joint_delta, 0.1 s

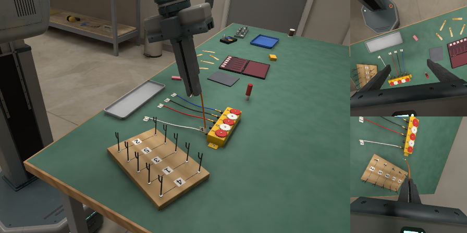R joints 103 5 -99 70 -93 76 -35, 761 63 1071, 35 5 -94, 91 20 35, 4. L joints 110 60 -94 105 103 -100 47, 556 377 1122, 0 0 -100, 0 100 0, 128. Torso joints 718. Camera 1014 -377 1344, -46 68 -57, 80 60 7

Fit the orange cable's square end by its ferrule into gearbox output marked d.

R500511503554498462413496 L501500500500500499500500 T499
